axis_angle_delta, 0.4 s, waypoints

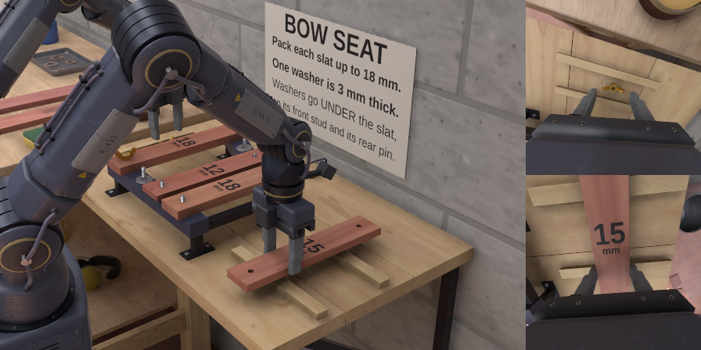R 463 -281 47, -1 0 -100, 5 -100 0, 57. L 559 325 47, 0 0 -100, 97 24 0, 61. Base. Camera -152 -1135 735, 50 74 -45, 83 -56 -1

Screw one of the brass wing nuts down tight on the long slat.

right position: -0.2 5.0 7.0; rotation: 0.14 -0.99 -0.06 1.1; gripper: 4.7
left position: 0.0 0.1 -0.1; rotation: -0.05 -0.10 -0.99 0.5
base: 0.0 0.0 0.0
